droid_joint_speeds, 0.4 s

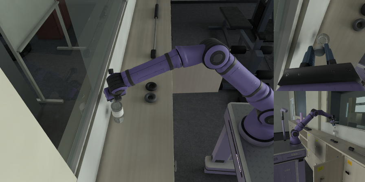R joints 7 42 25 68 -46 67 -94, 1013 -56 1223, 26 -38 -89, -85 -53 -3, 31. Camera 780 643 2023, 11 -68 -73, -99 -10 -6

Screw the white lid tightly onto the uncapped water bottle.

[0.20, 0.12, 0.14, -0.17, 0.29, 0.12, -0.29, 1.00]
